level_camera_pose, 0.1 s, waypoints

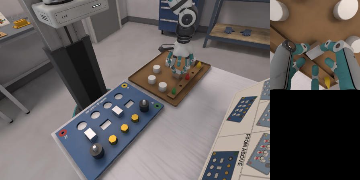R 191 451 587, 0 100 0, 77 0 64, 50, tips 0 -33 147, 32 -10 147, 20 27 146, -19 27 146, -31 -10 147. Camera 513, -6 71 70, 100 8 0
R548613397500600500577500564050t500500500i500500500m500500500r500500500l500500500

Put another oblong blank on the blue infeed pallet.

R548619397500600500578500563051t500499499i501500500m501501499r499501499
